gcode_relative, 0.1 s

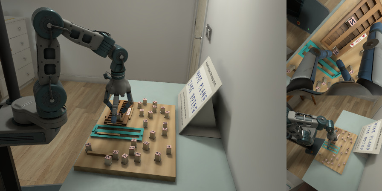R 452 -15 99, 0 0 -100, 98 -19 0, 25, tips 0 -22 157, 124 0 139, 0 22 157, -123 0 138. Base. Camera 427 -978 635, 13 89 -43, 99 -12 3

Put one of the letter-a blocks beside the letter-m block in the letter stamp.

G91 G1 X1.7 Y-22.1 Z-0.1 A0.0 B0.1 C4.8 S25.3
